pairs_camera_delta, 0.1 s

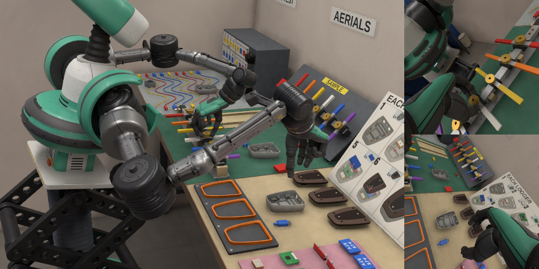R 221 73 1036, -4 91 42, 61 -31 73, 50, tips 15 14 125, 24 79 125, 7 80 125, -10 41 66, -21 40 59. L 16 -6 1425, -4 91 42, 100 7 -5, 19, tips 16 -31 124, 24 -65 125, 6 -64 125, -10 -43 56, -22 -41 51. Base. Camera 670, 4 -91 -42

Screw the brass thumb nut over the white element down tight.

R: position x=+0 y=+0 z=+0 grip=+1 thumb thumb_x=+0 thumb_y=+1 thumb_z=+0 index index_x=+0 index_y=+0 index_z=+0 middle middle_x=+0 middle_y=+0 middle_z=+0 ring ring_x=+0 ring_y=+0 ring_z=+0 little little_x=+0 little_y=+0 little_z=-1 | L: position x=+0 y=-2 z=+0 rotation rx=+0.4 ry=-9.5 rz=-4.4 grip=+1 thumb thumb_x=+1 thumb_y=+1 thumb_z=+0 index index_x=+0 index_y=-1 index_z=+0 middle middle_x=+0 middle_y=-1 middle_z=+0 ring ring_x=+0 ring_y=+0 ring_z=+0 little little_x=+1 little_y=+1 little_z=+0 | base forward=+0 left=+0 turn_left=+0.0
